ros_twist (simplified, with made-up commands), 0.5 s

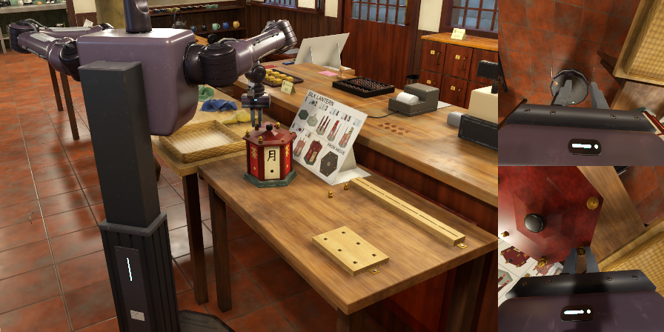R 581 -169 205, 0 0 -100, -16 99 0, 15. L 413 350 295, 0 -1 -100, 78 -63 0, 36. Base. Camera -1116 -697 826, 86 29 -41, 30 -95 -4

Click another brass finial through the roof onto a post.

right_twist: {linear: {x: 0.000, y: -0.005, z: 0.031}, angular: {x: 0.00, y: 0.00, z: 0.00}}
right_gripper: {position: 0.032}
left_twist: {linear: {x: 0.000, y: 0.000, z: 0.000}, angular: {x: 0.00, y: 0.00, z: 0.00}}
left_gripper: {position: 0.036}
cmd_vel: {linear: {x: 0.000, y: 0.000}, angular: {z: 0.000}}
